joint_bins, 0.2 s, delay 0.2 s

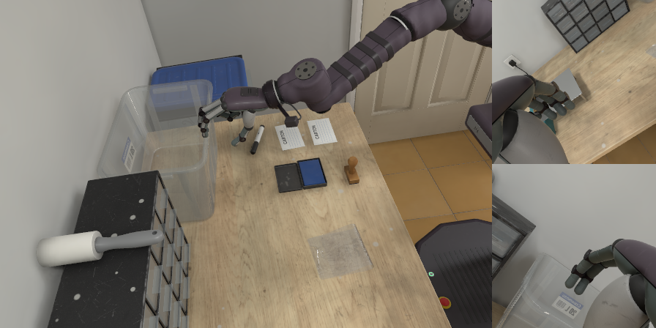R joints -19 57 -6 63 -111 26 105, 918 -28 286, 57 -6 -82, 82 -7 57, 60, tips 15 4 140, 24 79 141, 7 80 141, -9 32 71, -22 32 63. L joints 14 -19 -14 109 -2 48 -35, 376 508 327, 0 0 -100, -100 0 0, 114, tips 15 24 137, 21 -109 141, 4 -109 141, -13 -110 136, -28 -111 118. Torso joints 578. Camera 840 697 897, 3 -71 -70, -99 8 -13

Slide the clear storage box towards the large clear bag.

131 139 135 107 147 129 101 134 128 128 128 128 128 128 128 128 128 128 128 128 128 128 128 128 128 128 128 128 128 128 255 128 128 128 128 128 128 128 128 128 128 128 128 128 128 128 128
